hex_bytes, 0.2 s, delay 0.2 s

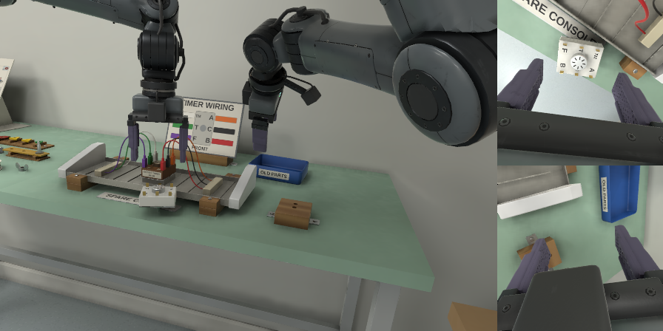R 47 144 730, 7 81 58, 22 -58 78, 84. L -173 204 687, 0 100 0, 99 0 14, 87. Base. Camera 309, 2 30 95, 100 -7 0

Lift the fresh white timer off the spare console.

8008008008008008001B47C47FF918800800800131800800800
